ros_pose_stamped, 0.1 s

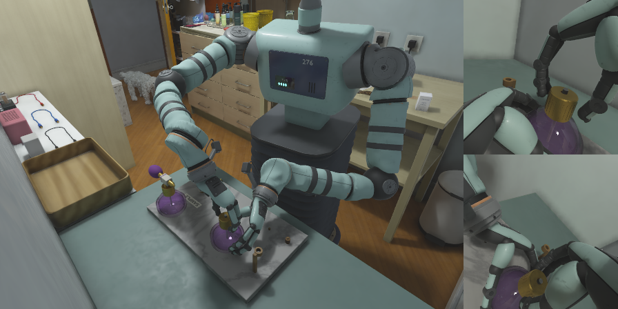R 552 53 102, -2 -2 -100, 20 98 -2, 40, tips 13 13 104, 18 65 105, 3 66 105. L 552 62 48, 65 -54 -53, -64 -77 0, 76, tips 13 12 103, 17 -76 106, 3 -78 106. Base. Camera 897 349 591, -65 -51 -57, -59 81 -4
right_pose: {position: {x: 0.5522, y: 0.0533, z: 0.1015}, orientation: {x: -0.103, y: -0.995, z: 0.010, w: 0.010}}
right_gripper: {position: 0.0396}
right_thumb: {thumb_x: 0.0126, thumb_y: 0.0129, thumb_z: 0.1041}
right_index: {index_x: 0.0181, index_y: 0.0648, index_z: 0.1055}
right_middle: {middle_x: 0.0033, middle_y: 0.0656, middle_z: 0.1052}
left_pose: {position: {x: 0.5521, y: 0.0616, z: 0.0475}, orientation: {x: 0.822, y: -0.297, z: 0.457, w: 0.164}}
left_gripper: {position: 0.0764}
left_thumb: {thumb_x: 0.0129, thumb_y: 0.0119, thumb_z: 0.1026}
left_index: {index_x: 0.0171, index_y: -0.0765, index_z: 0.1059}
left_middle: {middle_x: 0.0031, middle_y: -0.0778, middle_z: 0.1061}
base: {forward: 0.0000, left: 0.0000, turn_left: 0.000}

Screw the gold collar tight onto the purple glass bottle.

right_pose: {position: {x: 0.5522, y: 0.0545, z: 0.1017}, orientation: {x: 0.103, y: -0.995, z: 0.006, w: 0.011}}
right_gripper: {position: 0.0399}
right_index: {index_x: 0.0181, index_y: 0.0651, index_z: 0.1054}
right_middle: {middle_x: 0.0034, middle_y: 0.0661, middle_z: 0.1050}
left_pose: {position: {x: 0.5524, y: 0.0621, z: 0.0468}, orientation: {x: 0.823, y: -0.296, z: 0.457, w: 0.165}}
left_gripper: {position: 0.0614}
left_thumb: {thumb_x: 0.0129, thumb_y: -0.0146, thumb_z: 0.1066}
left_index: {index_x: 0.0161, index_y: -0.0568, index_z: 0.1051}
left_middle: {middle_x: 0.0033, middle_y: -0.0681, middle_z: 0.1054}
base: {forward: 0.0002, left: 0.0000, turn_left: 0.000}
